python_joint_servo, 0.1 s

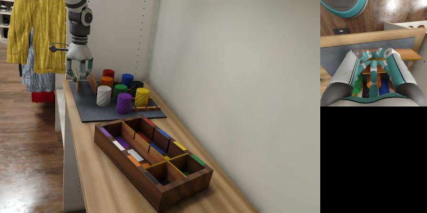R joints -46 45 108 0 28 10, 405 362 70, 0 0 -100, 81 59 0, 5, tips 0 -13 144, 12 -5 144, 6 11 144, -3 5 141, -12 -2 144. Torso joints 824. Base. Camera 358 -755 503, 32 85 -42, 95 -28 16
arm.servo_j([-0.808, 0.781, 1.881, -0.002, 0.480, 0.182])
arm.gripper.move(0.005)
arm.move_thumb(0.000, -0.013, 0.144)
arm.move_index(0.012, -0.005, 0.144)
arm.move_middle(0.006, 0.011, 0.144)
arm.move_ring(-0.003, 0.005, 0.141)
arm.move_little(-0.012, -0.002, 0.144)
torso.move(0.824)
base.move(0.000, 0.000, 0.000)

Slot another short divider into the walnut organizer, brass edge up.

arm.servo_j([-0.786, 0.690, 1.925, 0.012, 0.523, 0.191])
arm.gripper.move(0.000)
arm.move_thumb(0.000, -0.002, 0.138)
arm.move_index(-0.002, 0.003, 0.135)
arm.move_middle(0.000, -0.003, 0.135)
arm.move_ring(0.002, -0.003, 0.134)
arm.move_little(0.004, -0.004, 0.135)
